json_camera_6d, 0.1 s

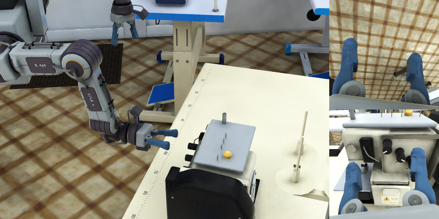R 15 85 1316, 96 14 -26, -29 35 -89, 72. L -133 -236 1528, 3 87 49, -75 35 -56, 72. Base. Camera 1855, -4 -81 -58
{"right": {"position": [0.015, 0.085, 1.316], "rotation": [0.035, -0.927, -0.373, -0.291, 0.348, -0.891], "gripper": 0.072}, "left": {"position": [-0.133, -0.236, 1.528], "rotation": [0.661, 0.352, -0.663, -0.750, 0.345, -0.564], "gripper": 0.072}, "base": [0.000, 0.000, 0.000]}

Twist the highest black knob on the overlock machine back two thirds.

{"right": {"position": [0.032, 0.092, 1.310], "rotation": [0.038, -0.926, -0.374, -0.298, 0.347, -0.889], "gripper": 0.032}, "left": {"position": [-0.133, -0.236, 1.528], "rotation": [0.661, 0.352, -0.662, -0.749, 0.345, -0.565], "gripper": 0.072}, "base": [0.000, 0.000, 0.000]}
